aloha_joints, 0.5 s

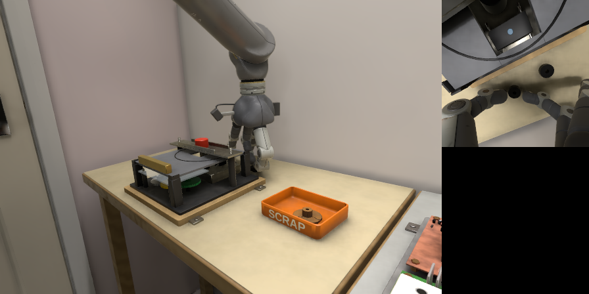R joints 0 41 -13 83 -7 66 -81, 685 -92 815, 1 1 -100, 68 73 2, 26, tips 0 -27 157, 30 124 158, 0 23 159, -30 124 158. Torso joints 625. Camera 138 -383 1028, 79 56 -25, 57 -82 -7
[0.000, 0.719, -0.227, 1.455, -0.118, 1.151, -1.420, 0.17, 0.000, -0.027, 0.157, 0.030, 0.124, 0.158, 0.000, 0.023, 0.159, -0.030, 0.124, 0.158, 0.625]

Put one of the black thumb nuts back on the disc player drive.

[0.000, 0.719, -0.227, 1.455, -0.118, 1.151, -1.420, 0.08, 0.000, -0.020, 0.158, 0.030, 0.125, 0.157, 0.000, 0.016, 0.160, -0.030, 0.125, 0.157, 0.625]
